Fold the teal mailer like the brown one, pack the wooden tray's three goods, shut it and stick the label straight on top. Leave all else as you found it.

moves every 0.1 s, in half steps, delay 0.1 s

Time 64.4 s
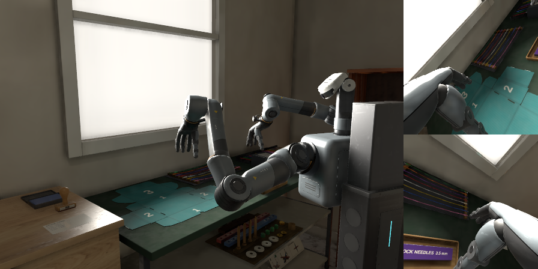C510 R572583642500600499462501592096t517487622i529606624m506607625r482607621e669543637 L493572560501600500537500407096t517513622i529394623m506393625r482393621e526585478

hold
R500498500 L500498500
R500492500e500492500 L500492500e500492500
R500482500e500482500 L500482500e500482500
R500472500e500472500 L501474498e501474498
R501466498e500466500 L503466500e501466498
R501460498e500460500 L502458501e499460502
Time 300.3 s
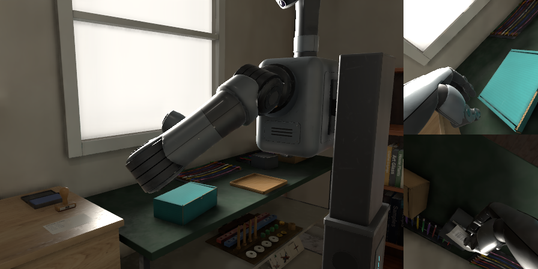C510 R617594683443510581506599492000t517539623i524552624m506551624r487541557e654535566 L472583517500600500556499417025t517474624i525432624m506432624r487460567e478545407

R492466447493488492500
R474478443497482495500
R461480437499476494500
R446482433499472494500
R431484429501466496500
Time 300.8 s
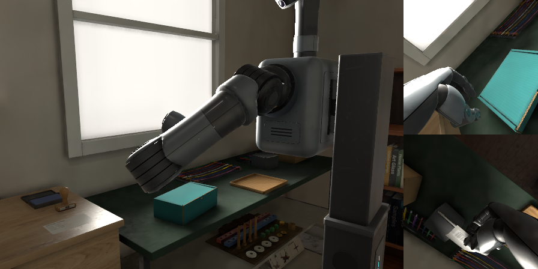C510 R609586664431519569516598489000t517539623i524552624m506551624r487542557e666515559 L472583517500600499556499417025t517474624i525432624m506432624r487460567e478545407

R420488427500462497500
R411490425500460497500
R407490424501458496500
R402490421501454496500
R401492422500454497500
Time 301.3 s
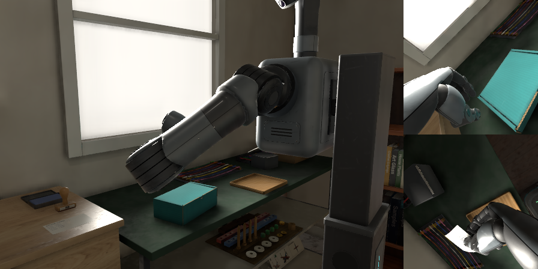C510 R587583645412522543522597496000t517539623i524552624m506551624r487542557e668513558 L472583517500600499556499417025t517474624i525432624m506432624r487460567e478545407

R401494422500456497500
R406496426501458496500
R413498427499460494500
R416496426499460494500
R420498427501462496500
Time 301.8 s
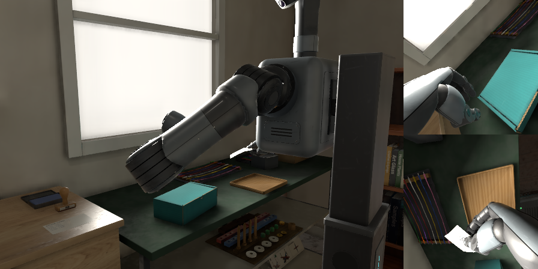C510 R561582622403526505526596505000t517539623i524552624m506551624r487542557e663511564 L472583517500600499556499417025t517474624i525432624m506432624r487460567e478545407

R423500427500462497500
R420500424498460496500
R415500423498456496500
R414500425498456496500
R412500424498456496500
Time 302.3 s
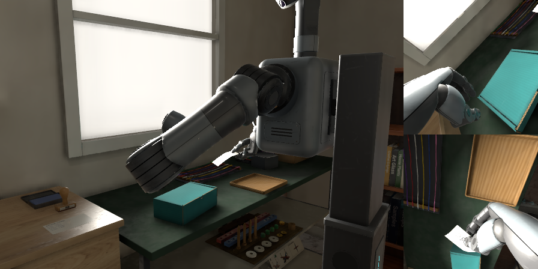C510 R539583600409529469525596514000t517539623i524552624m506551624r487542557e653514574 L472583517500600500556499417025t517474624i525432624m506432624r487460567e478545407

R412502421499456494500
R414502422499458494500
R415502423501458496500
R418504426501462496500
R423504427501468496500
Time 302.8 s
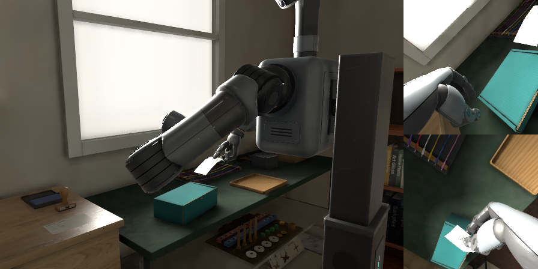C510 R517584578430532436522595523000t517539623i524552624m506551624r487542557e633529583 L472583517500600499556499417025t517474624i525432624m506432624r487460567e478545407

R431504433502474494500
R440506438502480494500
R445514440506486492500
R453526444513492490500
R464544453519496487500 L507510511
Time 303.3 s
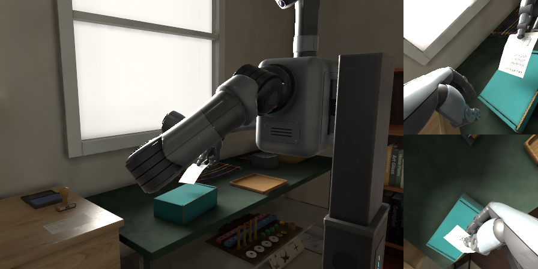C510 R499588558447540425523592533000t517539623i524552624m506551624r487542557e607537586 L472583517500600499557499417025t517474624i525432624m506432624r487460567e478545407

R475566464524500483500 L520528529
R485568480524502483500 L529540544
R493550492516502490500 L533544548
R500526500509500495500 L527534537
R502510501 L513516516
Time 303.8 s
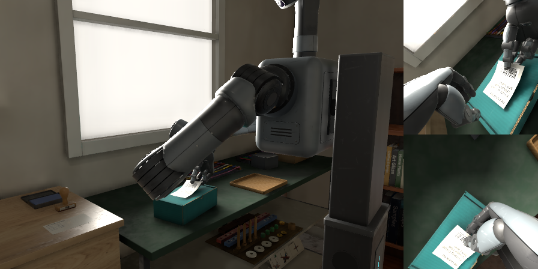C510 R496602553453556432532583546000t517539623i524552624m506551624r487542557e597539585 L478592526501600499556499417025t517474624i525432624m506432624r487460567e480552415

hold
L500500497500500500500
hold
hold
hold
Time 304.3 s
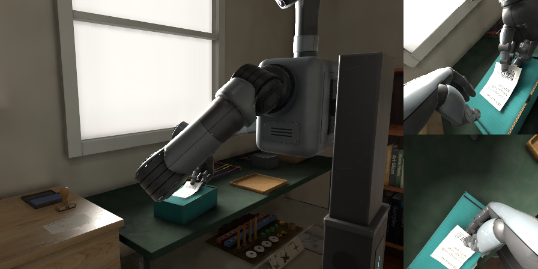C510 R496603553453558433533582547000t517539623i524552624m506551624r487542557e596539585 L479593527500600499556499417025t517474624i525432624m506432624r487460567e480553417

R503498500 L499498502
R503498500
hold
hold
R497500503500496500500 L517518524
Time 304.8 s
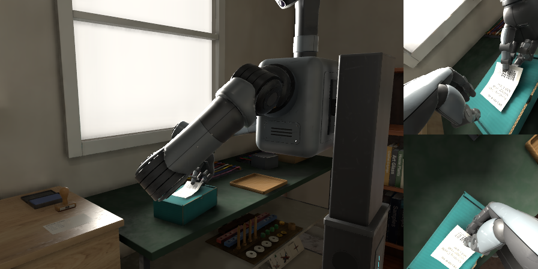C510 R496603553453558433533582547000t517539623i524552624m506551624r487542557e596539585 L478593527500600499556499417025t517474624i525432624m506432624r487460567e480553418

R493500505500492500500 L532534546
R493500505500492500500 L532538549
L525538539
R498500499500498500500 L515534520
L506528505
